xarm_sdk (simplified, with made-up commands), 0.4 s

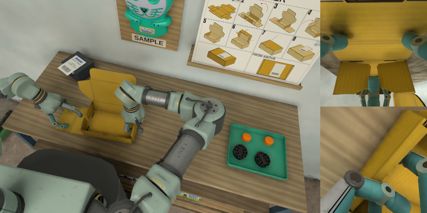R 439 -121 40, 2 -6 -100, -5 100 -6, 39, tips 0 32 94, 20 16 148, -20 15 146. L 426 169 29, 4 -55 -83, 86 44 -26, 77, tips 0 47 146, 38 -23 146, -42 -24 147. Base. Camera 13 -274 884, 54 7 -84, 19 -98 4
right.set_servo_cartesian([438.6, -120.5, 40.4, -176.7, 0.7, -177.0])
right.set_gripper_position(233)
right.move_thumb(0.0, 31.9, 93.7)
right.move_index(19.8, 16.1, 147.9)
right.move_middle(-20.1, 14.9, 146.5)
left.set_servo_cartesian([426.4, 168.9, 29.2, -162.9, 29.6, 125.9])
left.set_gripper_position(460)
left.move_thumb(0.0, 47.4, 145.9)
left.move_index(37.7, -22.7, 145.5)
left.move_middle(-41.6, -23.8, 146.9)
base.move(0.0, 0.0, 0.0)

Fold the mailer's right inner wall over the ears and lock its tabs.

right.set_servo_cartesian([436.3, -125.7, 18.3, -176.0, -0.2, -177.3])
right.set_gripper_position(131)
right.move_thumb(0.0, 28.9, 102.4)
right.move_index(15.5, -5.0, 143.1)
right.move_middle(-18.7, -3.3, 142.3)
left.set_servo_cartesian([425.9, 175.0, 11.1, -161.9, 28.3, 126.9])
left.set_gripper_position(611)
left.move_thumb(0.0, 64.8, 146.4)
left.move_index(63.3, -11.1, 145.5)
left.move_middle(-42.0, -23.9, 146.9)
base.move(0.2, 0.1, 0.0)
